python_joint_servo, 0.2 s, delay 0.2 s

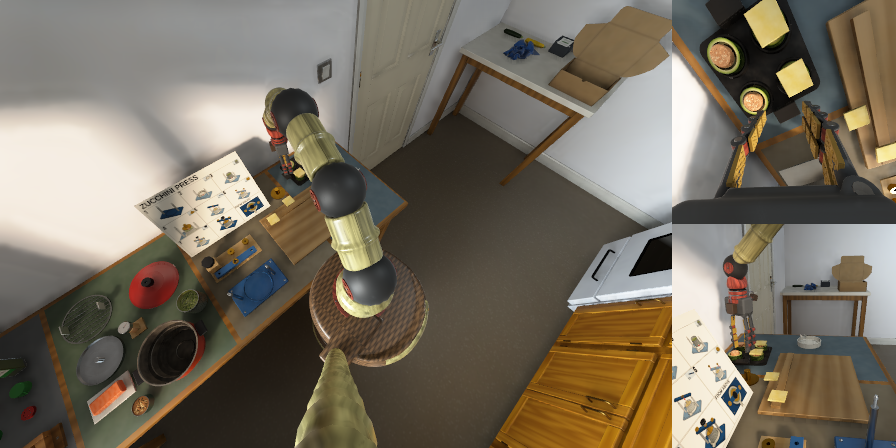R joints 22 47 27 59 0 46 -81, 708 -268 88, 0 0 -100, -85 52 0, 59. Torso joints 375. Base. Camera 22 141 986, 28 -33 -90, -75 -66 0
arm.servo_j([0.379, 0.823, 0.466, 1.031, 0.005, 0.811, -1.406])
arm.gripper.move(0.059)
torso.move(0.375)
base.move(0.000, 0.000, 0.000)

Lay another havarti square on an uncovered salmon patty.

arm.servo_j([0.355, 0.717, 0.532, 1.154, 0.009, 0.733, -1.093])
